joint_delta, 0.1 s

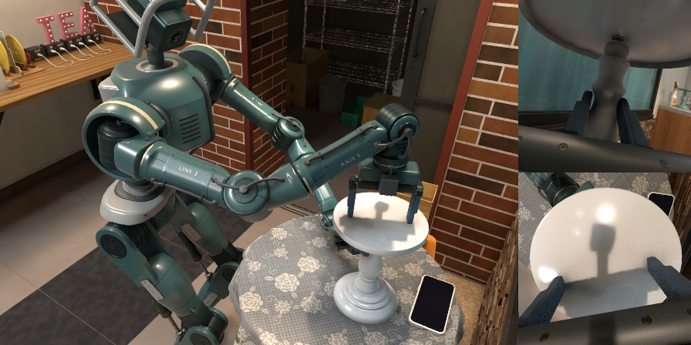R joints 81 14 -48 56 57 -116 115, 595 -165 1016, 0 -1 -100, 100 10 0, 110. L joints 61 -3 -102 42 -115 -49 11, 595 -166 919, 47 -81 36, -87 -50 0, 33. Torso joints 364. Base. Camera 542 -892 1562, -23 81 -54, 96 27 -1

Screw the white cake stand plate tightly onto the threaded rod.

R500499501500498500500501 L501501500500500499501490 B500500500
